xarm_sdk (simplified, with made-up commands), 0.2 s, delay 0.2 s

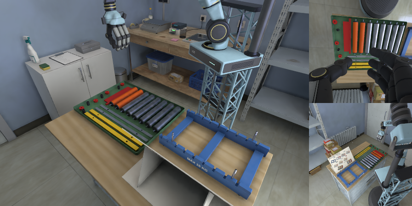R 678 -76 376, -5 10 -99, -48 87 12, 39, tips 0 -32 176, 30 30 178, 0 30 178, -30 30 178. Base. Camera 860 930 715, -30 -74 -60, -93 38 0
arm.set_servo_cartesian([678.0, -75.9, 376.2, 173.3, 0.2, -150.9])
arm.set_gripper_position(219)
arm.move_thumb(0.0, -32.4, 175.6)
arm.move_index(30.3, 30.1, 177.7)
arm.move_middle(0.0, 30.1, 177.7)
arm.move_ring(-30.3, 30.1, 177.7)
base.move(0.0, 0.0, 0.0)

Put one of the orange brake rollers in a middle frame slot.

arm.set_servo_cartesian([678.9, -79.2, 300.5, 173.2, 0.2, -150.9])
arm.set_gripper_position(222)
arm.move_thumb(0.0, -32.8, 175.7)
arm.move_index(30.3, 30.5, 177.8)
arm.move_middle(0.0, 30.5, 177.8)
arm.move_ring(-30.3, 30.5, 177.8)
base.move(-0.1, 0.0, 0.0)
